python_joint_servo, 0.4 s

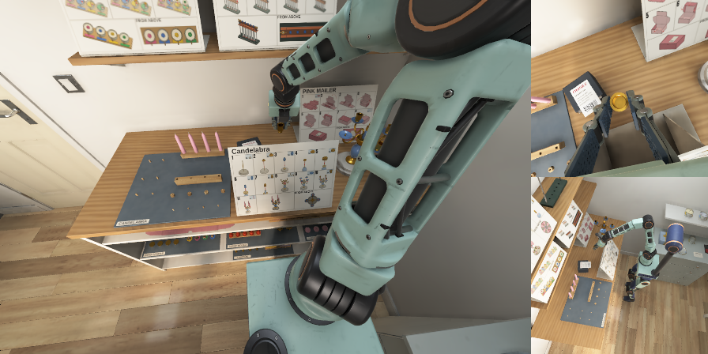R joints 34 17 42 114 -38 30 40, 580 -3 276, 48 -8 -88, -12 -99 2, 29. Torso joints 437. Base. Head -7 53. Camera -6 126 716, 60 -7 -80, -11 -99 0
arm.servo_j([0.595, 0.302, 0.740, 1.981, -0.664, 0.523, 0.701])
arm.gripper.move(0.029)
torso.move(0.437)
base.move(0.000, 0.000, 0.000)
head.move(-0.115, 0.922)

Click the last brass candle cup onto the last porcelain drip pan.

arm.servo_j([0.769, 0.305, 0.711, 1.974, -0.632, 0.508, 0.619])
arm.gripper.move(0.019)
